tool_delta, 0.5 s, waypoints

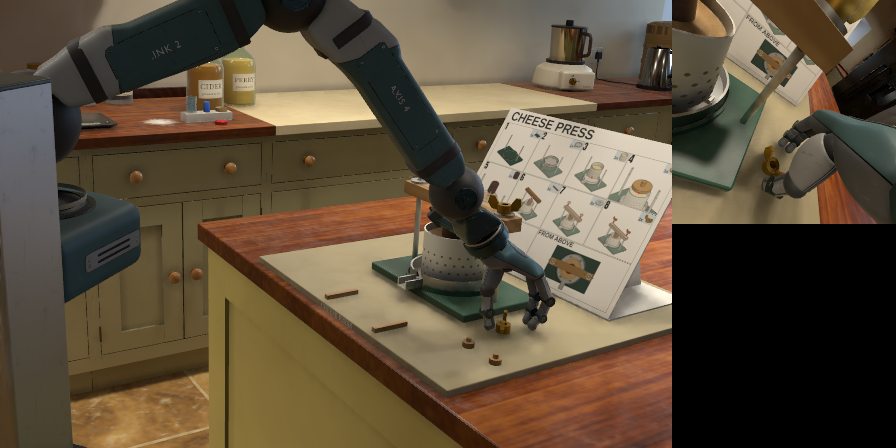R 285 497 1131, 0 100 0, 97 0 25, 50, tips 15 14 124, 21 79 125, 4 79 125. Base. Camera 530, 1 30 95, 100 -4 0

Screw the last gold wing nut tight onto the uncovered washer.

R507488499500500500499i500500500m500500500 B500500501
